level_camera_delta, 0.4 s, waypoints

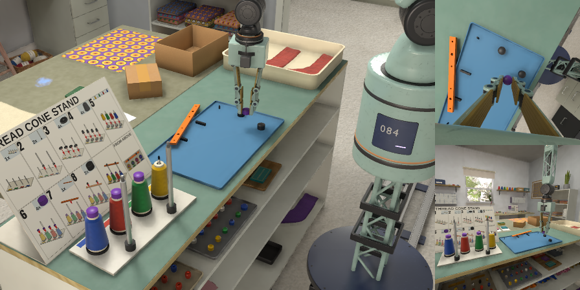R 105 838 1545, 0 100 0, 97 0 -23, 26. Base. Camera 931, 0 54 84, 100 -1 0

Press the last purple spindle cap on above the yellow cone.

R415463378500454500491 B500500500
